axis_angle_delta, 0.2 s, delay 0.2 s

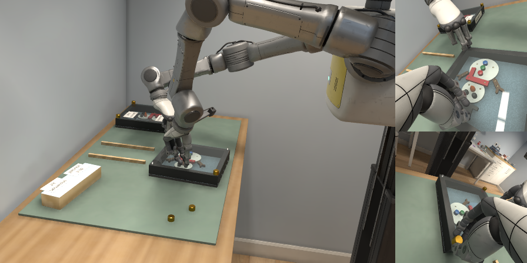R 629 -247 68, -1 -1 -100, -75 66 0, 9, tips 16 37 134, 26 64 136, 7 62 135, -12 47 60. L 544 -49 71, -24 -5 -97, -71 69 15, 5, tips 17 -40 135, 26 -61 135, 7 -61 136, -11 -43 71. Base. Camera 353 1172 635, 12 -93 -35, -99 -15 6

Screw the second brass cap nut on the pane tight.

right position: 0.0 -0.4 -0.1; rotation: 0.00 -0.01 -1.00 52.7; gripper: 0.0; thumb: 0.0 1.7 -0.6; index: -0.2 -1.1 -0.4; middle: -0.1 -0.8 -0.4; ring: 0.0 0.0 0.0
left position: -0.1 0.0 -0.7; rotation: -0.02 1.00 -0.07 0.5; gripper: 1.6; thumb: 0.0 0.0 0.0; index: 0.0 -0.1 0.0; middle: 0.2 -2.1 0.7; ring: 0.0 0.0 0.0
base: 0.0 0.0 0.0
